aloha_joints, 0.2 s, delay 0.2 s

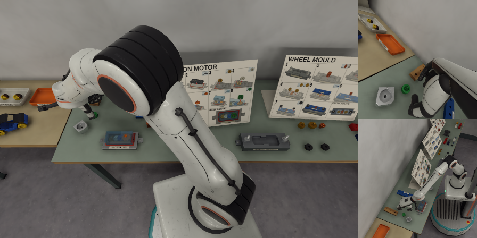R joints -42 28 103 -67 32 80, 606 391 857, 5 2 -100, 100 4 5, 30, tips 22 31 157, 23 103 159, 9 62 106, -14 57 94, -30 56 85. Torso joints 469. Camera 9 138 1523, 53 -16 -83, -28 -96 0
[-0.730, 0.493, 1.800, -1.168, 0.558, 1.402, 0.22, 0.022, 0.031, 0.157, 0.023, 0.103, 0.159, 0.009, 0.062, 0.106, -0.014, 0.057, 0.094, -0.030, 0.056, 0.085, 0.469]

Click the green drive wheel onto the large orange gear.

[-0.741, 0.518, 1.810, -1.351, 0.491, 1.332, 0.22, 0.023, 0.030, 0.157, 0.023, 0.103, 0.159, 0.009, 0.062, 0.106, -0.014, 0.057, 0.095, -0.030, 0.055, 0.085, 0.469]
